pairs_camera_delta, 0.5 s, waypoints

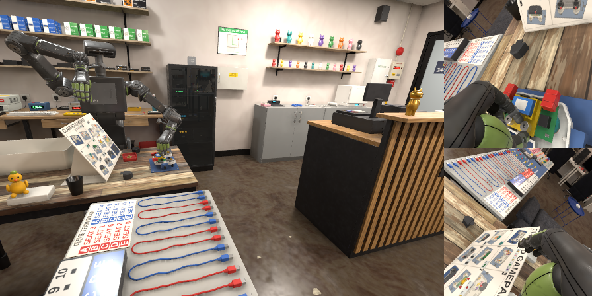R -715 -264 1106, -4 95 32, 41 31 -86, 96, tips 15 -12 123, 21 106 124, 4 106 125, -13 107 122, -28 104 102. L -345 32 1223, -3 94 33, 37 -29 88, 2, tips 14 -35 123, 16 -61 124, 7 -43 66, -9 -40 59, -21 -40 53. Base. Camera 1244, 4 -95 -32

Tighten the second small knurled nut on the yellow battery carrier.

R: position x=+0 y=+0 z=+0 rotation rx=+0.1 ry=+0.0 rz=+0.0 | L: position x=+2 y=-1 z=+3 rotation rx=+1.9 ry=-28.1 rz=-9.4 grip=-2 thumb thumb_x=+3 thumb_y=+0 thumb_z=+1 index index_x=+0 index_y=+1 index_z=+0 middle middle_x=+0 middle_y=+0 middle_z=+3 ring ring_x=-1 ring_y=+0 ring_z=+2 little little_x=+0 little_y=+0 little_z=+2 | base forward=+0 left=+0 turn_left=+0.0
